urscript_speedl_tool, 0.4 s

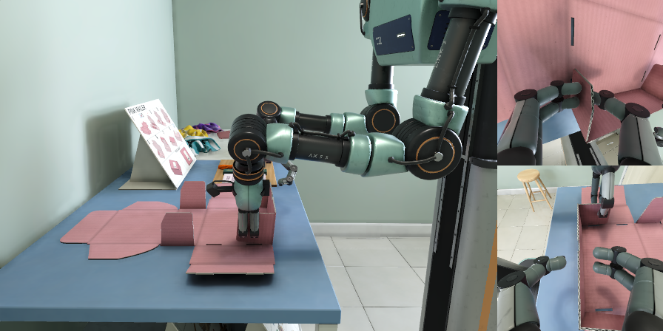R 55 276 896, 0 64 -77, -100 -1 -1, 35, tips 0 -27 129, 12 25 130, -12 25 130. L 0 331 757, 0 92 40, 0 -40 92, 2, tips 0 12 130, 12 -6 130, -12 -8 130. Base. Camera 373, 0 24 97, 100 0 0

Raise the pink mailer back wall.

speedl(in_tool([-0.016, 0.002, 0.014, 0.00, 0.00, 0.00]), a=5) # right
rq_move(186) # right
set_thumb([0.000, 0.004, -0.001]) # right
set_index([0.000, -0.009, -0.002]) # right
set_middle([0.000, -0.005, -0.001]) # right
speedl(in_tool([0.001, 0.000, 0.000, 0.00, 0.00, 0.00]), a=5) # left
rq_move(255) # left
set_thumb([0.000, 0.000, 0.000]) # left
set_index([0.000, 0.000, 0.000]) # left
set_middle([0.000, 0.000, 0.000]) # left
set_base([0.000, 0.000, 0.000])
